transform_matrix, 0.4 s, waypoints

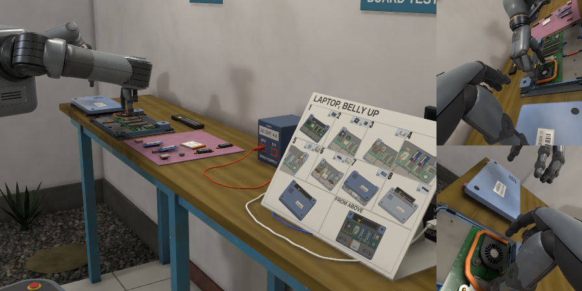R 584 129 40, 5 13 -99, 36 92 13, 49, tips 16 1 123, 27 89 125, 6 44 75, -13 40 66. L 587 319 125, 11 -24 -96, -38 89 -26, 96, tips 17 13 122, 29 -106 123, 6 -107 125, -18 -107 121. Base. Camera -518 -1682 490, 63 73 -27, 76 -65 0
right matrix: -0.932 0.359 0.049 0.584 0.362 0.924 0.125 0.129 0.000 0.134 -0.991 0.040; gripper: 0.049; thumb: 0.016 0.001 0.123; index: 0.027 0.089 0.125; middle: 0.006 0.044 0.075; ring: -0.013 0.040 0.066
left matrix: -0.918 -0.379 0.115 0.587 -0.396 0.887 -0.237 0.319 -0.012 -0.263 -0.965 0.125; gripper: 0.096; thumb: 0.017 0.013 0.122; index: 0.029 -0.106 0.123; middle: 0.006 -0.107 0.125; ring: -0.018 -0.107 0.121
base: 0.000 0.000 0.000

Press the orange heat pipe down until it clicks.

right matrix: -0.931 0.362 0.051 0.582 0.366 0.918 0.152 0.119 0.008 0.160 -0.987 0.059; gripper: 0.028; thumb: 0.017 0.016 0.107; index: 0.026 0.075 0.109
left matrix: -0.918 -0.382 0.112 0.590 -0.398 0.886 -0.237 0.319 -0.008 -0.262 -0.965 0.124
